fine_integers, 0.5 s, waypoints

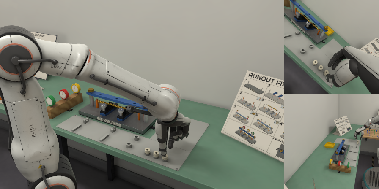R 466 -152 45, 0 1 -100, 99 16 0, 29, tips 21 41 177, 34 91 178, 9 91 178, -14 57 94, -30 56 84. Base. Camera -307 -487 651, 79 45 -42, 49 -87 0
46558,-15218,4489,-20303,-23883,-86,2885,2101,4125,17654,3351,9148,17771,897,9132,17754,-1384,5680,9368,-3031,5552,8436,0,0,0

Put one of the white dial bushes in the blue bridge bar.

46549,-15261,1098,-20286,-23877,42,2839,2091,4172,17661,3351,9164,17774,898,9115,17747,-1388,5701,9436,-2999,5555,8440,13,6,-4
